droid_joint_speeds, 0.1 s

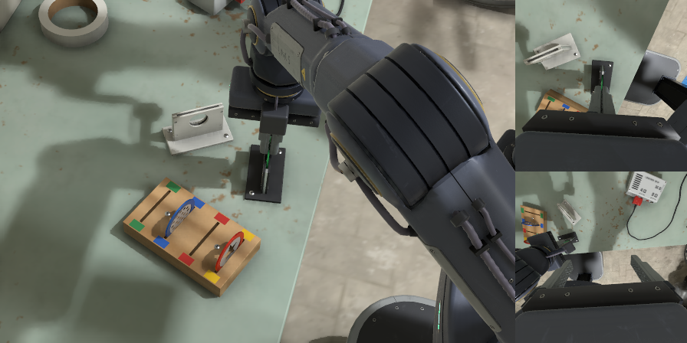R joints 13 14 25 87 -26 85 14, 443 -256 284, 0 0 -100, 0 -100 0, 110. L joints -29 56 15 84 -33 59 -19, 438 -95 74, 0 0 -100, -98 -18 0, 1. Torso joints 421. Camera 349 499 884, 9 -56 -83, -96 -26 7

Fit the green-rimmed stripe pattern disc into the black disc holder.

[0.00, 0.00, 0.00, 0.00, 0.00, 0.00, 0.00, 0.00, 0.00, 0.01, 0.00, -0.01, 0.00, 0.01, 0.00, 0.78, 0.000]
